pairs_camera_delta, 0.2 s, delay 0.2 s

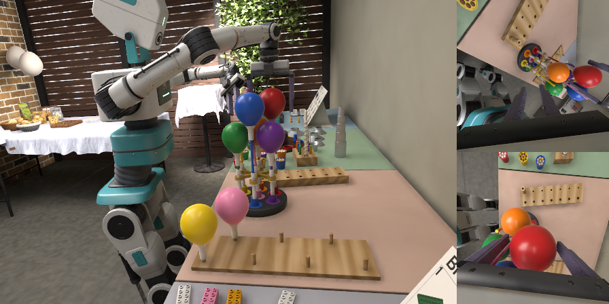R 154 -154 1132, 8 96 28, 97 0 -25, 128. L 25 -185 1387, 4 83 -55, 59 -46 -66, 35. Base. Camera 550, -8 -95 -29

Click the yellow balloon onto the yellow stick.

R: position x=-5 y=-29 z=-12
